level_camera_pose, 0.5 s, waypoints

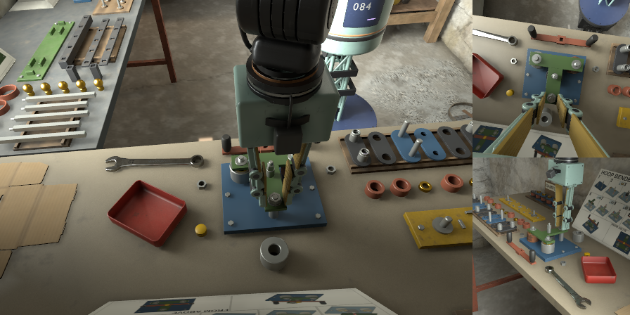R 47 467 320, 0 100 1, 100 0 6, 32. Camera 562, -4 76 65, 100 5 0
R512617330500600501600500506032

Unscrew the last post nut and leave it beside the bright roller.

R512617330500600500600500507000
